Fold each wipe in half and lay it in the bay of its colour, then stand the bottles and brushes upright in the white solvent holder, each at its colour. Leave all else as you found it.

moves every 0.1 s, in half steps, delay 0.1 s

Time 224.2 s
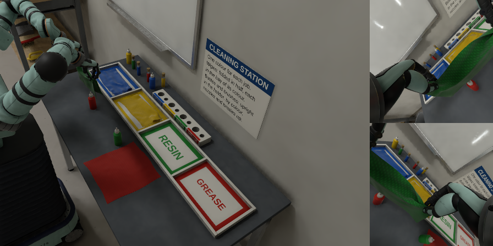C543 R410699522500600500580500560002t513530605i518544606m504546605e406631441 L383699558500600500420500440000t511466604i518456606m503452605e305650596

B500430499
B499429499
B499430500
B500430500
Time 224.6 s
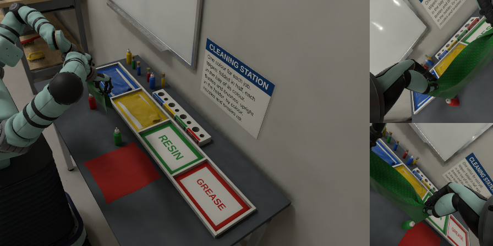C543 R429699497500600500580500560002t513530605i518544606m504546605e424631416 L402699533500600500420500441000t511466604i518456606m503452605e323650571

B500431500
B500434500
B499437499
B499440499
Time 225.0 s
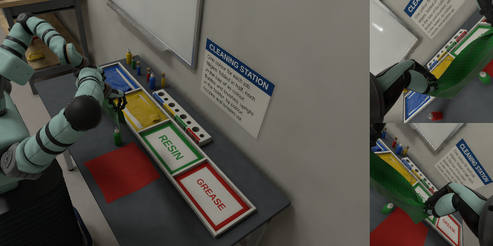C543 R447698473500600500580500560002t513530605i518544606m504546605e443631392 L420699509500600500420500441000t511466604i518456606m503452605e342650547

B500443500
B500448500
B500454500
B500459500
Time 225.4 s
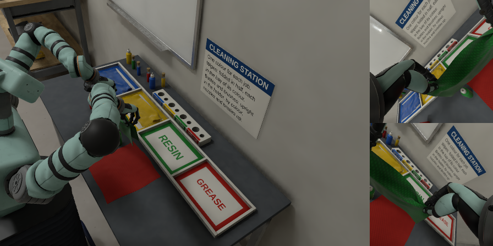C543 R462698453500600500580500560002t513530605i518544606m504546605e458631371 L435699489500600500420500441000t511466604i518456606m503452605e357650526

B499465500
B499472500
B500478500
B500485500
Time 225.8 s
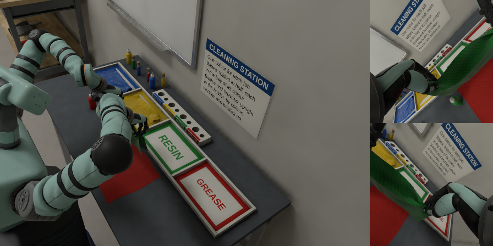C543 R471698441500600500580500560002t513530605i518544606m504546605e467631359 L444699477500600500420500441000t511466604i518456606m503452605e366650514

B500492500
hold
hold
hold
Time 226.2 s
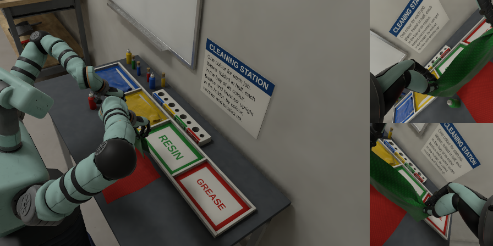C543 R473699439500600500580500560002t513530605i518544606m504546605e470631355 L446699475500600500420500441000t511466604i518456606m503452605e369650510

hold
hold
hold
hold
